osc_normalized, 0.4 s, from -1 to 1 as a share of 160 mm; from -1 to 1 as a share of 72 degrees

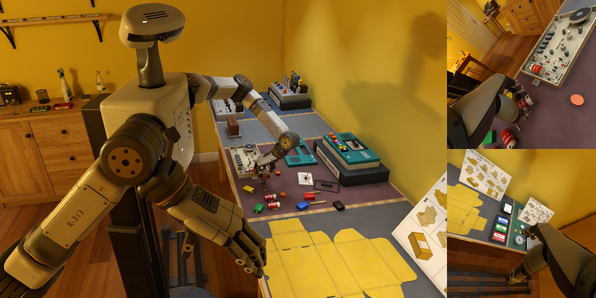R 326 -502 491, 0 0 -100, 100 0 0, 96, tips 15 -12 123, 21 106 124, 4 106 125, -13 107 122, -28 104 102. L 359 390 58, 0 0 -100, 98 -19 0, 21, tips 15 -29 124, 24 -65 125, 6 -64 126, -10 -43 56, -22 -41 51. Base. Camera 408 -871 891, -16 86 -48, 99 16 -5

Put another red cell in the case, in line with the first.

[0.000, 0.000, 0.000, 0.000, 0.000, 0.000, -1.00, 0.000, 0.000, 0.000, 0.000, 0.000, 0.000, 0.000, 0.000, 0.000, 0.000, 0.000, 0.000, 0.000, 0.000, 0.000, -0.040, 0.175, 0.031, -0.001, -0.003, 0.447, 0.87, 0.000, 0.000, 0.000, 0.000, 0.000, 0.000, 0.000, 0.000, 0.000, 0.000, 0.000, 0.000, 0.000, 0.000, 0.000, 0.000, 0.000, 0.000]
